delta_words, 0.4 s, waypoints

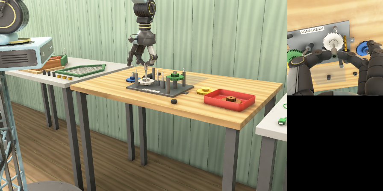R -2 268 1352, -3 100 3, -63 -4 78, 12, tips 0 -21 158, 30 96 176, 0 14 160, -30 96 176. Base. Camera 387, -1 30 95, 100 3 0

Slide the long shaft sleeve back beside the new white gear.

R down 10 near 1 close 12t500504498i500500500m500494497r500500500 B500500500
